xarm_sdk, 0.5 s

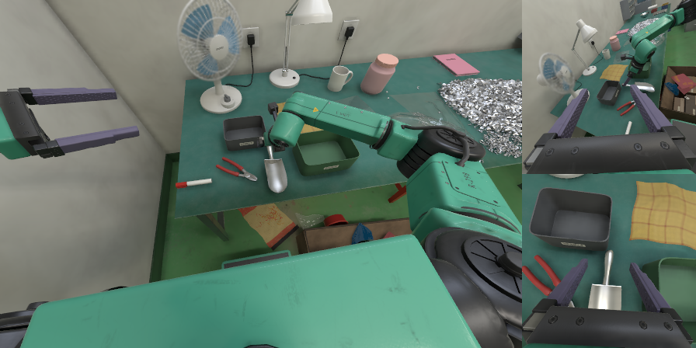R 527 -118 836, 55 0 -83, 1 -100 0, 80. L 406 197 1121, 51 -78 -37, -86 -45 -25, 80. Camera 119 -10 1335, 49 -8 -87, -17 -99 0
right.set_servo_cartesian([527.5, -118.4, 836.3, 179.8, -33.6, 0.8])
right.set_gripper_position(850)
left.set_servo_cartesian([406.5, 197.1, 1121.4, -145.4, -63.6, -94.3])
left.set_gripper_position(850)

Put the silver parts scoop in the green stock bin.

right.set_servo_cartesian([535.4, -118.8, 812.9, 179.8, -33.5, 0.8])
right.set_gripper_position(489)
left.set_servo_cartesian([406.4, 197.0, 1121.5, -145.3, -63.6, -94.4])
